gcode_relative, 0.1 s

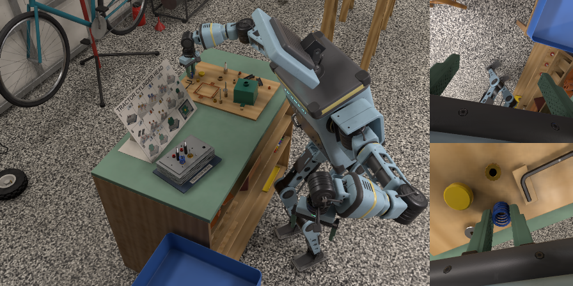R 362 -733 40, 0 0 -100, 88 47 0, 24. L 374 512 257, 0 0 -100, 70 -72 0, 110. Base. Camera 897 1117 1399, -24 -67 -70, -93 37 -4

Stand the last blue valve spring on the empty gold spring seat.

T1 G91 G1 X0.8 Y3.1 Z9.8 A0.0 B0.0 C0.0 S12.9
